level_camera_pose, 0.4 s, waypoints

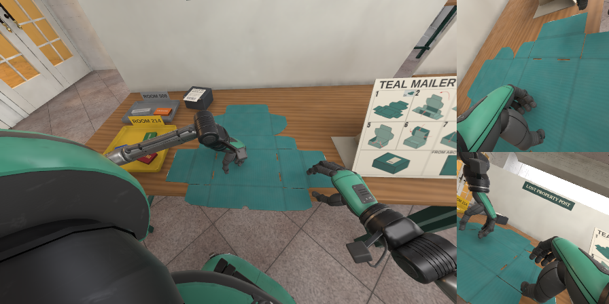R 212 415 223, -30 79 54, -8 -58 81, 46, tips 15 17 124, 21 77 125, 4 77 125, -12 78 122, -27 80 109. L -18 456 322, -15 98 -14, -69 -20 -70, 44, tips 15 -17 124, 21 -76 126, 4 -76 125, -12 -77 122, -28 -79 109. Base. Head 32 43. Camera 1276, -6 76 65, 100 7 0
R553604306470579554492442581046t500500500i500500500m500500500r500500500l500500500 L496614330485598486431480430044t500500500i500500500m500500500r500500500l500500500 B500500500 E500500

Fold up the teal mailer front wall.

R551602292451554568496420560046 L495614330485598486431480430044t500501501m499500500r500499500 E499500
